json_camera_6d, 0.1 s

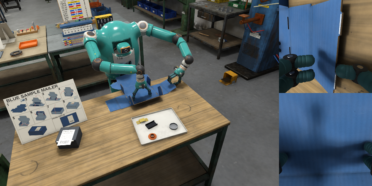R 19 27 1478, 8 80 59, 91 -29 28, 119, tips 0 -69 145, 12 67 147, -12 68 147. L 263 -73 1561, -51 79 35, 77 25 59, 28, tips 0 22 127, 12 -22 130, -12 -22 130. Base. Camera 1739, -7 -80 -59
{"right": {"position": [0.019, 0.027, 1.478], "rotation": [-0.398, -0.517, 0.758, 0.914, -0.292, 0.281], "gripper": 0.119, "thumb": [0.000, -0.069, 0.145], "index": [0.012, 0.067, 0.147], "middle": [-0.012, 0.068, 0.147]}, "left": {"position": [0.263, -0.073, 1.561], "rotation": [-0.375, -0.567, 0.733, 0.772, 0.247, 0.586], "gripper": 0.028, "thumb": [0.000, 0.022, 0.127], "index": [0.012, -0.022, 0.130], "middle": [-0.012, -0.022, 0.130]}, "base": [0.000, 0.000, 0.000]}

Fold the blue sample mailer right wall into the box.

{"right": {"position": [0.020, 0.036, 1.487], "rotation": [-0.395, -0.519, 0.758, 0.918, -0.254, 0.304], "gripper": 0.120, "thumb": [0.000, -0.068, 0.145], "index": [0.012, 0.071, 0.146], "middle": [-0.012, 0.068, 0.146]}, "left": {"position": [0.247, -0.077, 1.550], "rotation": [-0.363, -0.573, 0.735, 0.731, 0.313, 0.606], "gripper": 0.019, "thumb": [0.000, 0.014, 0.126], "index": [0.012, -0.023, 0.130], "middle": [-0.012, -0.022, 0.130]}, "base": [0.000, 0.000, 0.000]}
